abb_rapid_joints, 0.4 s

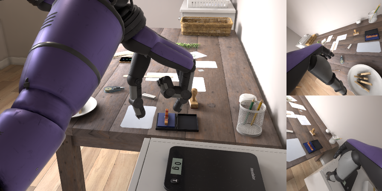R joints 38 55 -17 117 43 -97 44, 734 -557 175, -2 0 -100, 96 -28 -2, 54, tips 27 23 218, 26 130 218, 11 76 130, -17 70 115, -37 68 104. L joints 88 16 -81 109 48 -99 86, 715 -25 196, 0 0 -100, -100 0 0, 168, tips 26 19 216, 37 -183 218, 7 -183 219, -22 -184 213, -49 -181 180. Torso joints 394. Camera 289 -1124 551, 51 75 -43, 82 -57 -1
T_ROB_R: MoveAbsJ [38.5,55.0,-16.7,117.3,42.9,-96.9,43.9], vmax, fine, tool0;
T_ROB_R: g_MoveTo 54.2;
T_ROB_R: Set_thumb [26.5,22.9,217.5];
T_ROB_R: Set_index [26.5,130.3,217.6];
T_ROB_R: Set_middle [10.7,76.4,130.3];
T_ROB_R: Set_ring [-17.0,70.0,115.5];
T_ROB_R: Set_little [-37.5,68.0,104.2];
T_ROB_L: MoveAbsJ [88.1,16.2,-80.8,109.2,48.3,-98.6,86.4], vmax, fine, tool0;
T_ROB_L: g_MoveTo 168.0;
T_ROB_L: Set_thumb [26.5,18.6,216.2];
T_ROB_L: Set_index [36.8,-182.5,218.3];
T_ROB_L: Set_middle [7.0,-183.1,219.2];
T_ROB_L: Set_ring [-21.9,-184.0,212.8];
T_ROB_L: Set_little [-49.0,-180.9,179.9];
Set_torso [393.8];

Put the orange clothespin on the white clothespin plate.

T_ROB_R: MoveAbsJ [47.7,43.7,-28.7,110.8,29.8,-102.2,53.4], vmax, fine, tool0;
T_ROB_R: g_MoveTo 34.7;
T_ROB_R: Set_thumb [26.5,39.7,205.5];
T_ROB_R: Set_index [27.9,121.4,202.5];
T_ROB_R: Set_middle [10.6,76.5,130.3];
T_ROB_R: Set_ring [-17.1,70.1,115.4];
T_ROB_R: Set_little [-37.1,68.0,104.0];
T_ROB_L: MoveAbsJ [88.0,16.2,-80.8,109.1,48.5,-98.4,86.2], vmax, fine, tool0;
